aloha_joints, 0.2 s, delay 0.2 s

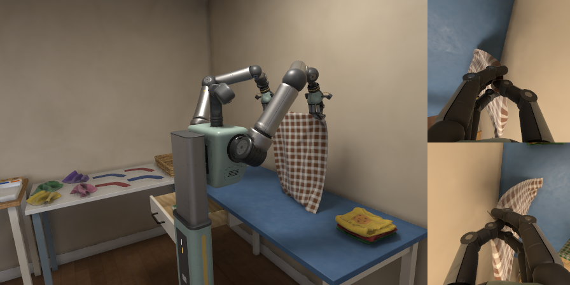R joints 151 16 -126 75 -75 42 -43, 624 -148 1363, 39 4 -92, -91 -11 -39, 0, tips 0 1 141, 23 -4 141, 0 15 149, -23 -3 142. L joints 155 23 -124 86 -77 40 -28, 581 170 1361, 39 -3 -92, 92 8 39, 0, tips 0 -2 140, 23 6 141, 0 -14 149, -23 4 142. Torso joints 752. Base. Camera -656 -1152 1559, 50 84 -21, 85 -52 -5
[2.704, 0.394, -2.156, 1.506, -1.335, 0.692, -0.489, 0.00, 0.000, -0.002, 0.140, 0.023, 0.006, 0.141, 0.000, -0.014, 0.149, -0.023, 0.004, 0.142, 2.629, 0.271, -2.205, 1.301, -1.304, 0.740, -0.751, 0.00, 0.000, 0.001, 0.141, 0.023, -0.004, 0.141, 0.000, 0.015, 0.149, -0.023, -0.003, 0.142, 0.752, 0.000, 0.000, 0.000]

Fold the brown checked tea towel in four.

[2.700, 0.294, -2.201, 1.294, -1.315, 0.700, -0.617, 0.00, 0.000, -0.013, 0.133, 0.023, 0.006, 0.141, 0.000, 0.006, 0.141, -0.023, 0.006, 0.141, 2.662, 0.250, -2.212, 1.202, -1.314, 0.715, -0.730, 0.00, 0.000, 0.015, 0.133, 0.023, -0.003, 0.141, 0.000, -0.006, 0.140, -0.023, -0.004, 0.142, 0.752, 0.000, 0.000, 0.000]
